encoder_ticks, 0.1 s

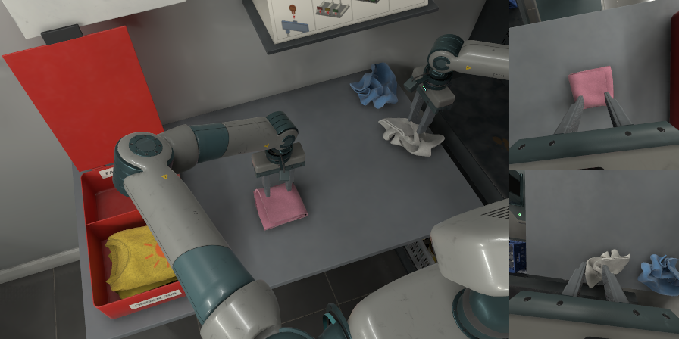R joints 87 52 -98 95 -93 79 -48, 626 -358 152, 0 0 -100, 100 1 0, 39. L joints 91 22 -114 100 -93 68 -103, 580 83 99, 0 2 -100, 3 100 2, 50. Torso joints 744. Base. Camera 2 270 1126, 54 -12 -83, -30 -95 -6
3032,2645,932,3127,988,2948,1507,39,3088,2297,749,3180,987,2818,871,50,744,0,0,2048

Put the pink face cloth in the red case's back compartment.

3032,2645,932,3127,988,2948,1507,39,3077,2226,740,3137,987,2849,908,53,744,0,0,2048
